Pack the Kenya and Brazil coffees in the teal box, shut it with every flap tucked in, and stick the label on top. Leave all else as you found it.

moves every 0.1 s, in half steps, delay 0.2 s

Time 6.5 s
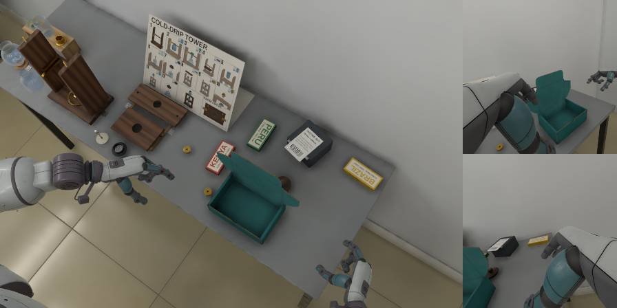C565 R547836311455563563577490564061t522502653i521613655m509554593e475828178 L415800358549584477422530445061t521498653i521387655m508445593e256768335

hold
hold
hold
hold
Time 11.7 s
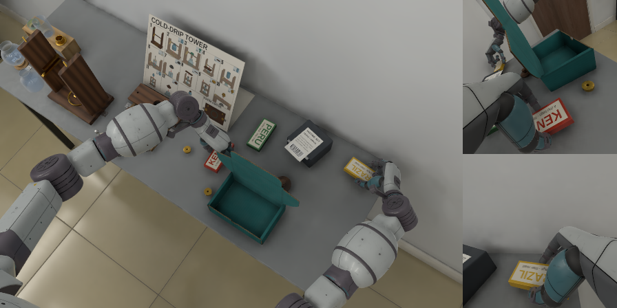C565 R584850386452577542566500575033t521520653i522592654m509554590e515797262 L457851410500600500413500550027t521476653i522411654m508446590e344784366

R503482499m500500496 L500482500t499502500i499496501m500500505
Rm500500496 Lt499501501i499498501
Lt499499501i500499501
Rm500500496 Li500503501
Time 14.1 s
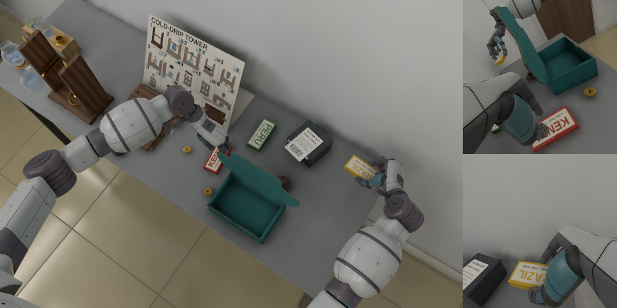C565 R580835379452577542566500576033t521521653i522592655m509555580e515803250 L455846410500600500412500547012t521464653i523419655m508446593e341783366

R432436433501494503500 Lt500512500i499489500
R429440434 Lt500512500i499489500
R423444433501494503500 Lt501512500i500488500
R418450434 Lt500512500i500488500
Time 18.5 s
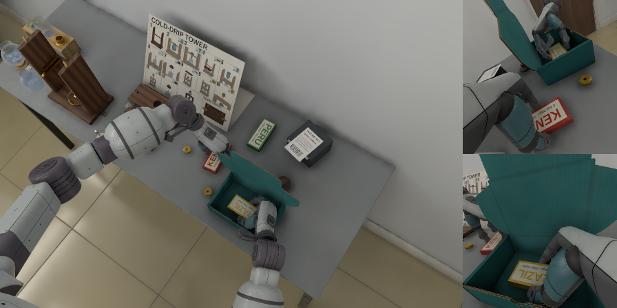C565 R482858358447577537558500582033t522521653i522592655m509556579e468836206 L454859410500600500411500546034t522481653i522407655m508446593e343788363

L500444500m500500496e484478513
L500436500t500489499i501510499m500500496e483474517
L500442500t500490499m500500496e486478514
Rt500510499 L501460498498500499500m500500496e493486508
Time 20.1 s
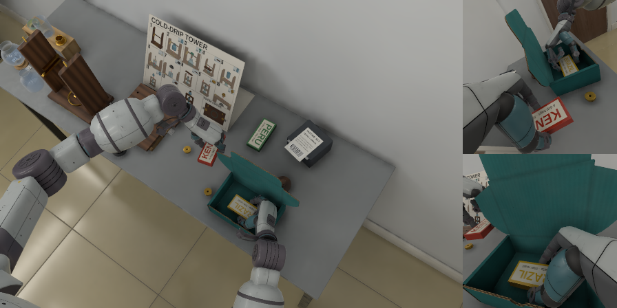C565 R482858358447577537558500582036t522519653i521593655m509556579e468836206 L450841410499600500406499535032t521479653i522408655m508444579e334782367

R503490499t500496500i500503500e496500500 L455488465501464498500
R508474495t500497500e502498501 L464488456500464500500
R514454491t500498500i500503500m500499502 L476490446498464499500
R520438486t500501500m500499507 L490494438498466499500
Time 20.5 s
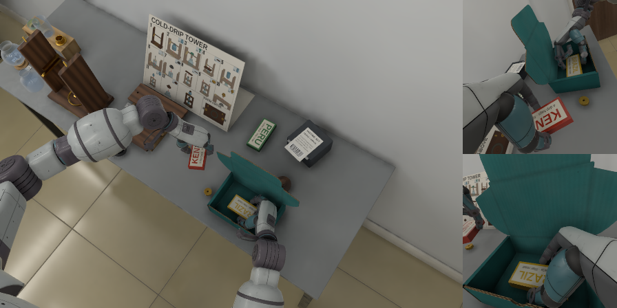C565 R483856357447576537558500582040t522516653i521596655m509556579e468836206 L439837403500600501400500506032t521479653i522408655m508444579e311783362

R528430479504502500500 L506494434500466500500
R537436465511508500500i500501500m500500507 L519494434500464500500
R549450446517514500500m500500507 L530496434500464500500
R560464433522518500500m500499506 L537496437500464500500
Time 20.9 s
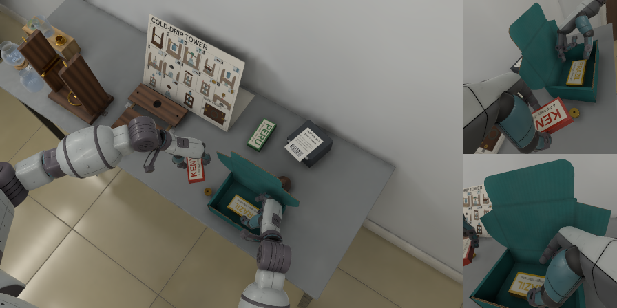C565 R489842353449575541560497580039t522517653i521598655m509555586e472835202 L440836390500600500402500480032t521479653i522408655m508444579e304786358

R572470431522518500500m500499505 L545496438500464500500
R577470435522518500500 L551494440500464500500
R580462448520516499500 L559494443500464500500e565544487
R581456463517514500500 L563496447500464500500e579544486
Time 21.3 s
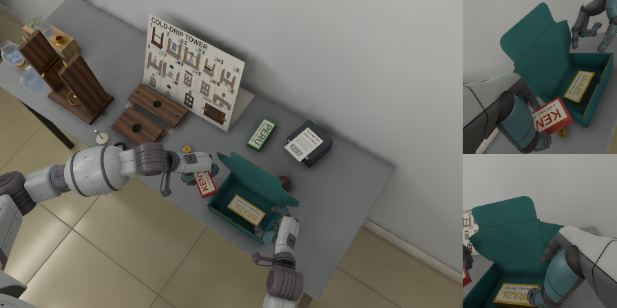C565 R501835341455569556568486572039t522517653i521598655m509554592e470834190 L447835378500600500409500458032t521479653i522408655m508444579e308792355

R578444487515512499500 L570496448502464501500e591544482
R570434514511510500500 L575496450501464503500
R556432537506508500500e527504558 L581496452499466502500
R544438552504506500500e526506570 L581496457499468502500
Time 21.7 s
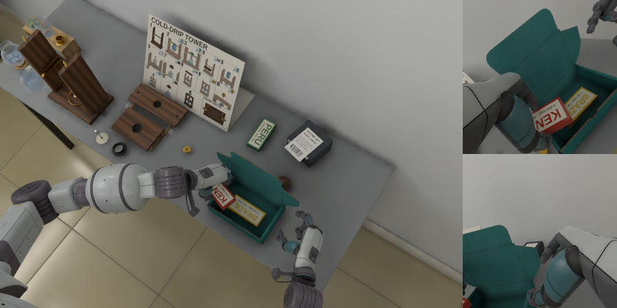C565 R519822337461561569575478562039t522517653i521598655m509554593e473831184 L462834366501600500426500433032t521479653i522408655m508444579e329804350

R533452547504504500500e525504561 L571494466502472501500
R527470530 L555496474502480501500
R521484512 L533498483502488501500
hold
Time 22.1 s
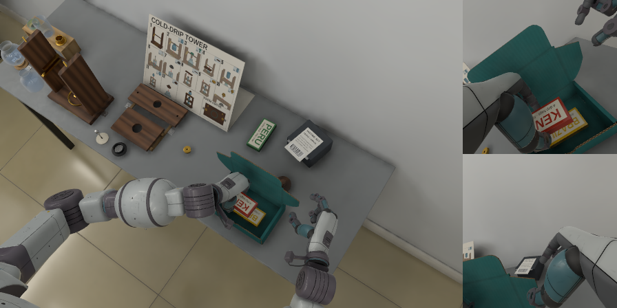C565 R527812346463560571577476560039t522517653i521598655m509554593e479831196 L477833358500600499441500419032t521479653i522408655m508444579e350809345

L503500499
R497502501
hold
hold
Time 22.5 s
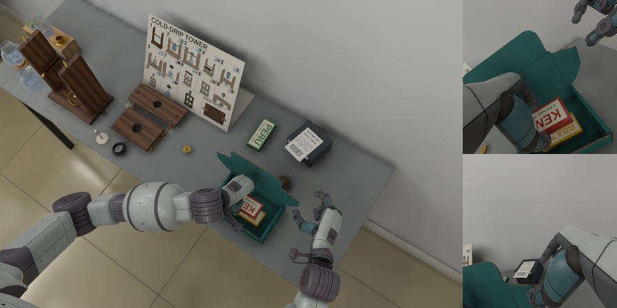C565 R529811346463559572577476559039t522517653i521598655m509554593e481831197 L479833357500600500443500418032t521479653i522408655m508444579e352810344

L501520503
L504542506
L504564506
L504570506e491512486
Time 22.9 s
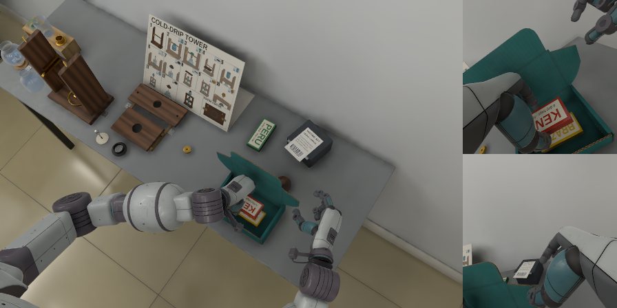C565 R529811346463559572577476559039t522517653i521598655m509554593e480831197 L479837358500600500443500418032t521479653i522408655m508444579e352811343

L503566503500502500500
L502552501
L500538500
L500524500
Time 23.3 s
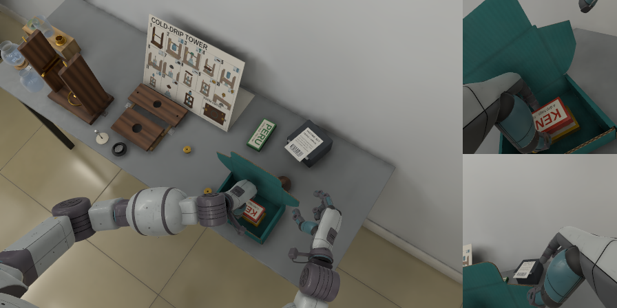C565 R529811346463559572577476559039t522517653i521598655m509554593e480831197 L480849359500600500442500419032t521479653i522408655m508444579e350813341

L500510500
hold
L500500500
hold
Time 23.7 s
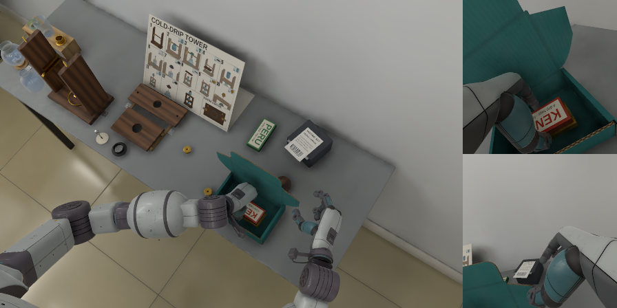C565 R529811346463559572577476559039t522517653i521598655m509554593e480831197 L480853359500600500442500419032t521479653i522408655m508444579e350814339

Lt501493499i501507499
Lt500498500i500502500
L500498500t500501500i500499500
hold
Lt500501500i500499500
Lt500501500
L500496500t500503500i500497500
L500478500t500504500i500496500
L498458499m500500501
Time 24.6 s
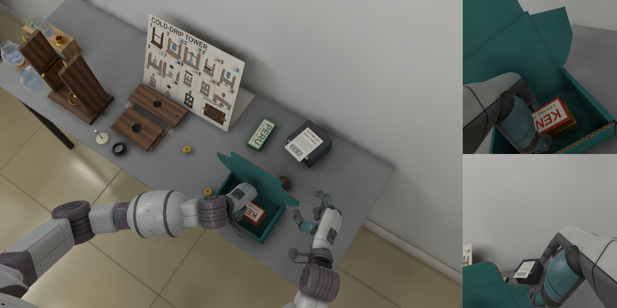C565 R529811346463559572577476559039t522517653i521598655m509554593e480831197 L480853359500600500442500419036t521481653i521406655m508444579e350814339

L491436501498498493500t500501500i500497500m500501506e491486518
L481424504497496486500t501498500i500499500m500502509
L460424508494496476500m500502509
L442432512493494469500t500498500m500500507
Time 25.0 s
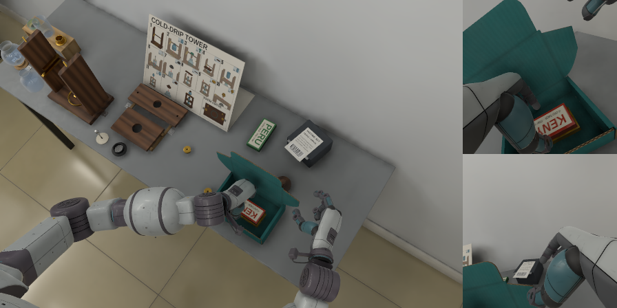C565 R529811346463559572577476559039t522517653i521598655m509554593e480831197 L479843359503600500443502418041t521484653i521402655m508445582e349813341

L430438520492494465500m500499505
L429440528491494462500m500499504e385496487
L432442538491494462500e387490488
L437444546491492462500e394488485
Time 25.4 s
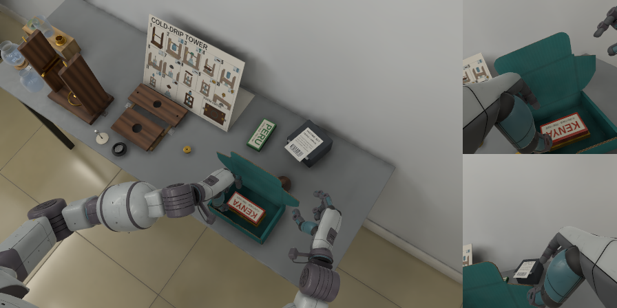C565 R529811346463559572577476559039t522517653i521598655m509554593e480831197 L468828362526597495447510416038t521482653i521402655m508446591e332813340

L442448555491492462500
L449450566491494462500
L459460578491494462500
L469470591491492462500
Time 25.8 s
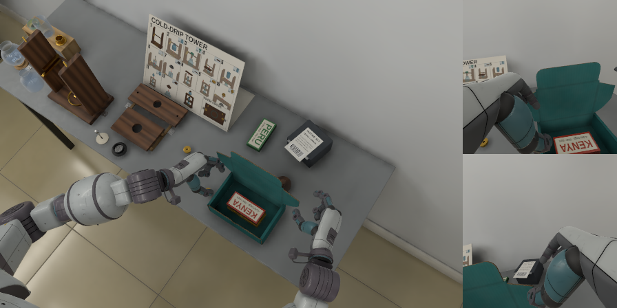C565 R529811346463559572577476559039t522517653i521598655m509554593e481831197 L455814373554584491456518412038t521482653i521402655m508445593e306810337

L480488595491492462500
L492500593492494465500
L500512573496494473500e497504492
L502514550496494481500e505506493
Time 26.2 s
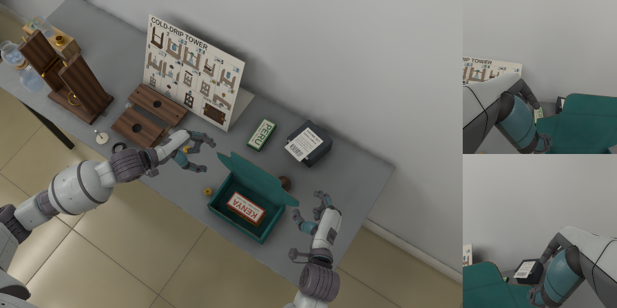C565 R529811346463559572577476559039t522517653i521598655m509554593e480831197 L452810392574567489466523409038t521482653i521402655m508445593e298809334

L503512525497496490500
L502506507500498496500
hold
hold
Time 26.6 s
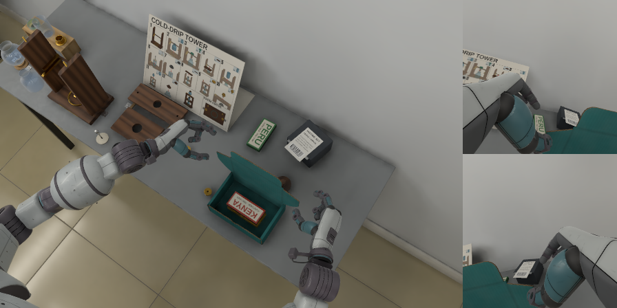C565 R529811346463559572577476559039t522517653i521598655m509554593e480831197 L453811399579560489470524408038t521482653i521402655m508445593e299809333

R494504504t499502500i500498500 L506506496t500499500i500502500
R488512508t499505500i500495500 L512512492t500495500i500506500
R482518512i500495500 L517518489
R480518514t500505500i500495500 L520518488i500506500
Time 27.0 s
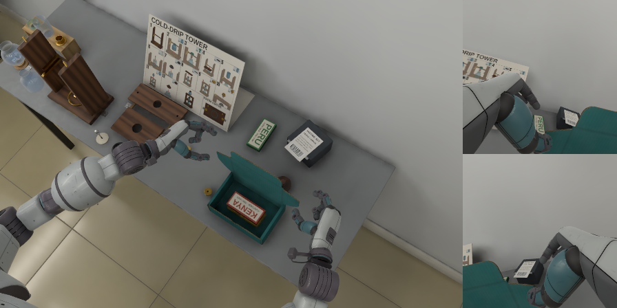C565 R527812347463559572577476559036t521519653i521596655m509554593e479831197 L454813398580560490470524408036t521481653i521403655m508445593e300811332

R479518515t500504500i500494500 L520520486t500496500i501507500
R479520515t500504500 L519520484i501507500
R479520515t501504500i501494500 L519520484t500496500i501507500
R480518514t501504500i501494500 L520518486t500496500i500507500
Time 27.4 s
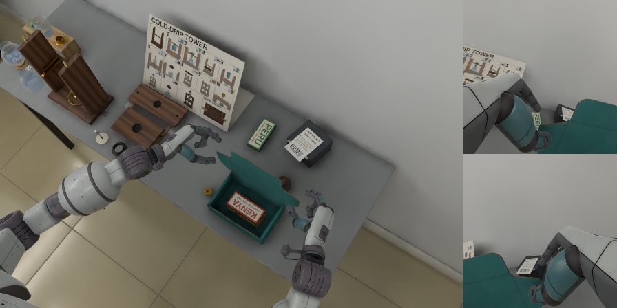C565 R523816350463559572577476559028t521524653i522590655m509554593e476833199 L458817395580560490470524408027t521476653i522411655m508445593e304814330

R483516511t500504500i501494500 L517516489t500496500i500507500
R486514509t500504500i501495500 L512512492t500496500i501507500
Rt500505500i501495500 L507506494t500495500i501507500
Rt500505500i500495500 Lt500495500i501507500
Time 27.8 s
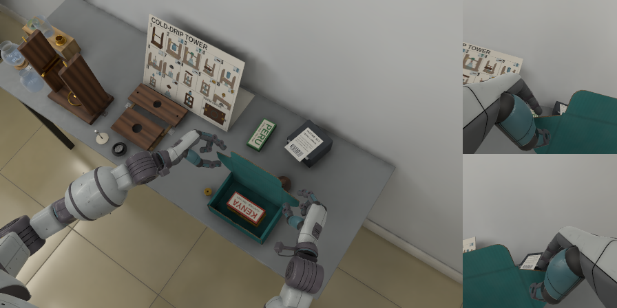C565 R520819352463559572577476559021t522528653i523584655m509554593e473834201 L461820393580560490470524408020t521472653i523419655m508445593e307817328

Rt500505500i500495500 Lt500495500i501506500
Rt500505500i500495500 Lt500495500i501507500
R500500500t500505500i501495500 Lt500495500i501506500
Rt500505500i501495500 Lt500495500i501506500
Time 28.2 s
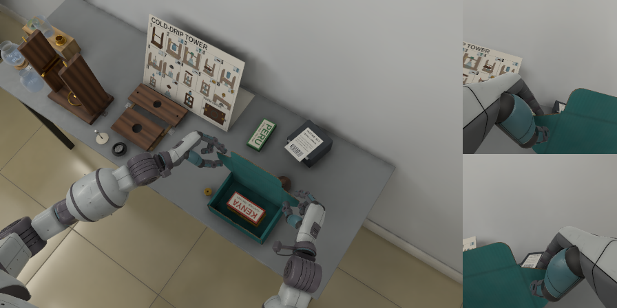C565 R519820353463559572577476559011t522534653i523577655m509554593e472835201 L462820393580560490470524408009t521466653i524427655m508445593e308818327

Rt500505500i501495500 Lt500494500i501506500
Rt499505500i500495500 Lt500494500
Rt499505500i500495500 Lt500494500i500503499
Rt499505500i500495500 Lt500494500
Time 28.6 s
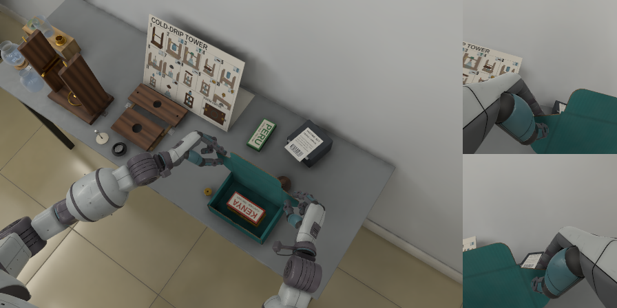C565 R519820353463559572577476559002t522540654i524571655m509554593e472835201 L461820393580560490470524408000t522460653i525434656m508445593e308817327

Rt500506500i501495500 Lt500497499i500504499
Rt500506500 Lt500492497i501508497m500500498
Rt500502499 Lt501487495i502512495m500501496
R500500500500502500500t501505498i501493498m500500499 L501500498t501486495i502513495
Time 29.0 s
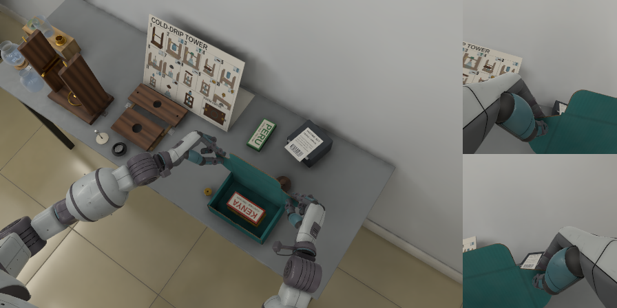C565 R519820353463559572577476559000t521545654i525567656m509554593e472835201 L461820393580560490470524408000t522458654i525437655m508445592e307817327

R497500497500508500500t501510496i502488495m500500496 L500500496500492500500t501487496m500500496
R491500495500518500500t501514495i502486494 L497500490500482500500m500500496
R488500491500528500500i502488495m500500496e414526518 L495500485500472500500m500500496
R485498490500534500500i502488496m500500496e407522519 L494500483500466500500m500500496
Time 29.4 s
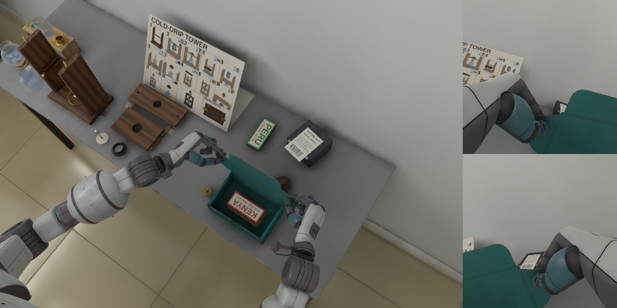C565 R519820352468559574580476554000t521546653i525565655m509554590e466837202 L461820392580560494475524406000t521456653i525438654m508446587e310822322

R485500490498536499500m500500496e401520524 L496500481500462500500
R484498492498538499500t502512497m500500496e395516532 L499500480500462500500m500500496
R481500495499538502500e393512538 L501502481499462502500e586546394
R478498496499536504500i502486495m500500496e395506543 L501502481497462501500m500500496e578532415
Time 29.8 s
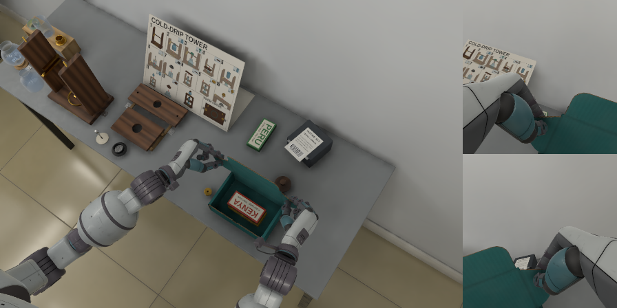C565 R517820350487560579592477533000t520547653i525566655m509554585e446841207 L460820389579560513499523403000t521456653i525438654m509446583e324835300

R477500498496536505500e402500548 L504500480493462502500e569520439
R477500499495536509500t503510497m500500496e413496552 L505500476489464502500t503489497m500499498e561512459
R477498499495532517500e434494549 L509500478484466498500e555506481
R478498502496528522500m500501498e457494545 L511500478478470496500e547502495
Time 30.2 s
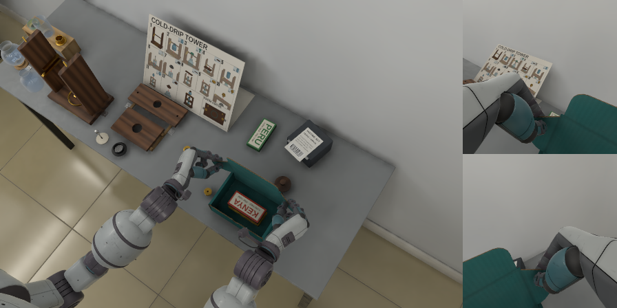C565 R514820349505561579598482508000t520549653i525566655m509554581e427841216 L459820386573561530524518405000t520455652i525437655m509446579e337839287

R479500505498524527500e480496540 L510498480474476494500e541498510
R478500507499520530500e497498535 L512500481471480491500e533496519
R479502505502516533500e508498529 L513502484471484487500e525494523
R480500507507514533500e513498522 L513500484472484483500e519494522
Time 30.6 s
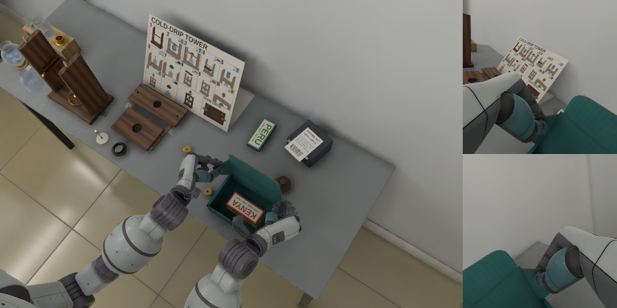C565 R510820348507563577600500490000t520549653i525566655m509555579e422841224 L460820383570563532542499409000t521455652i525437655m509445579e345839288

R482502508509514531500e513500516 L513502484473486481500e514494518
R482502508512514530500e513500511 L515502484475486477500e509496514
R481502510516514530500e511500504 L516500487478486474500e504496512
R480504512517514528500e510500497 L516502487480486473500e498498510
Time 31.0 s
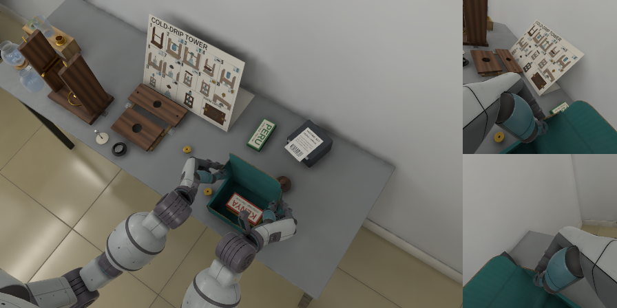C565 R508820349503560580596520481000t521548653i525566655m509555579e423840226 L462820380574560529550479416000t521456653i525437655m509445579e347838291

R482504512517510524500e506502496 L516502487485490477500e498498506
R485502511513506516500e504500495 L515502489489494483500e499500504
R487504510507502509500e501500496 L514502491493498491500e499500502
R490502509
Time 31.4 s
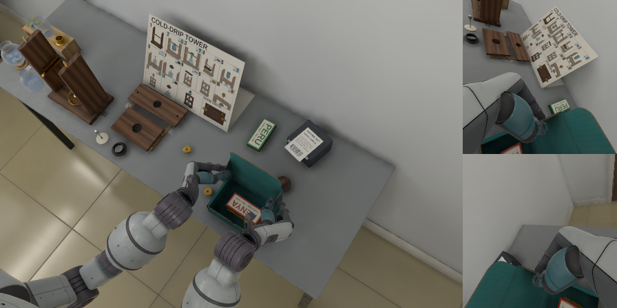C565 R505820350503550587588540474000t521545654i524568656m509555579e425841226 L464820379581550532554460426000t522457653i525434655m509445579e347838292

hold
L510502495499504497500
hold
hold
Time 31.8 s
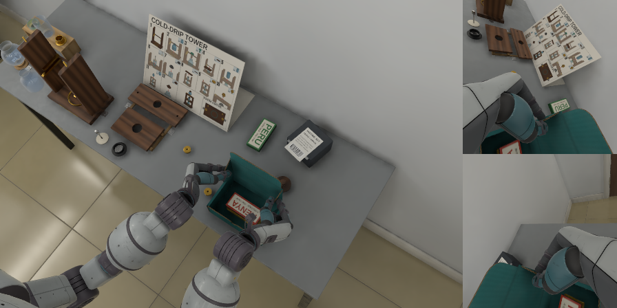C565 R505820350503549587587541474000t521545654i524568656m509555579e425840226 L464820379581549532554459427000t522457653i525434656m509445579e347838292

R483510495507496503500e512506458 L501510481501504492500e466502500
R473522481516494504500e520506416 L490522466503506486500e440506483
R467532470518494503500e522506388 L483532457505506483500e430510460
R466538467521492502500t503515495m500501500e524500383 L483538457505508481500
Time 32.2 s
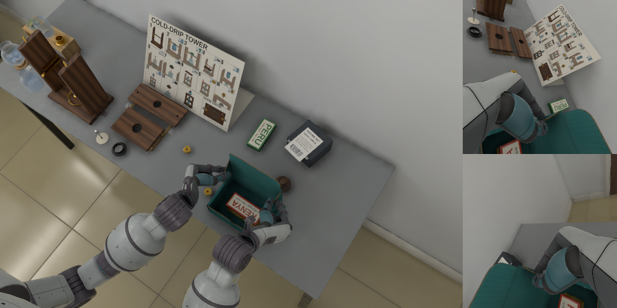C565 R503821348503545589587542476000t520544654i525568656m509555579e426841218 L462822376583545533552458426000t521458653i525434655m509445579e341838291

R469546471521492502500e531494381 L483546461505508481500
R473550475519490501500e535488387 L485552466505508483500
R476554480517490500500e540482397 L488554470507510483500
R479554483517490500500t506517495i502485495e544480408 L490554475506510485500
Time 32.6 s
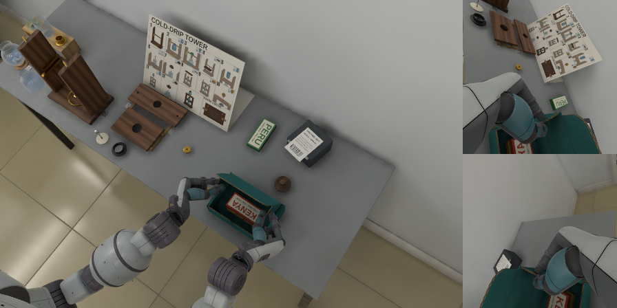C565 R498828341501532595588544484000t519543654i525567656m509556579e431840194 L457829368589532532544455422000t519460654i525435655m509445579e327840280

R482552486514488501500e549480423 L493552480505510487500
R485546490513488501500e550482438 L496546483504510489500
R489540496511490500500e543484455 L498538489505508491500
R490534498506492500500e534488468 L501532492503508493500t506484496m500499500
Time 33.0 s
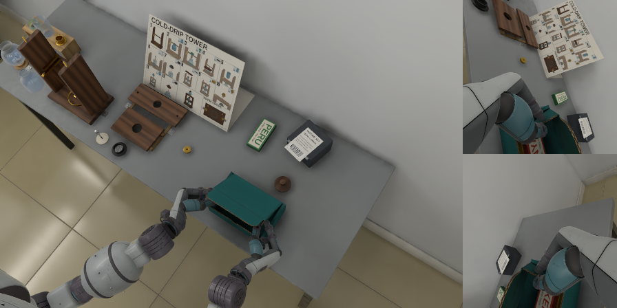C565 R495837337497522598590544493000t518542654i525567656m509556579e438836179 L455838364593522529536456418000t519461654i525436655m509445579e317839272

R493520502504494501500e525492484 L502520494502506494500
Rt507517495
hold
hold
